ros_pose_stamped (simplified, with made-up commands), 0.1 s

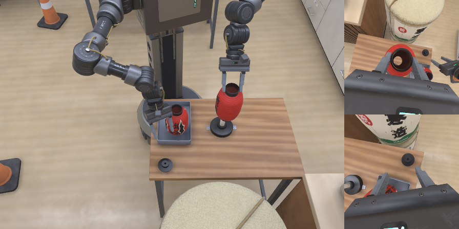R 589 -260 924, 50 3 -87, 7 -100 0, 71. L 633 23 1151, 51 -21 -83, -38 -92 0, 55. Base. Camera 1258 -458 2032, -55 20 -81, 36 93 -1
right_pose: {position: {x: 0.5885, y: -0.2598, z: 0.9243}, orientation: {x: -0.965, y: -0.034, z: -0.259, w: 0.008}}
right_gripper: {position: 0.0714}
left_pose: {position: {x: 0.6333, y: 0.0228, z: 1.1507}, orientation: {x: 0.939, y: -0.185, z: 0.284, w: 0.056}}
left_gripper: {position: 0.0551}
base: {forward: 0.0000, left: 0.0000, turn_left: 0.000}

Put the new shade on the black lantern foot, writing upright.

right_pose: {position: {x: 0.6188, y: -0.2796, z: 0.8810}, orientation: {x: -0.963, y: -0.009, z: -0.268, w: 0.001}}
right_gripper: {position: 0.0684}
left_pose: {position: {x: 0.5914, y: 0.0481, z: 1.1845}, orientation: {x: 0.940, y: -0.186, z: 0.282, w: 0.056}}
left_gripper: {position: 0.0532}
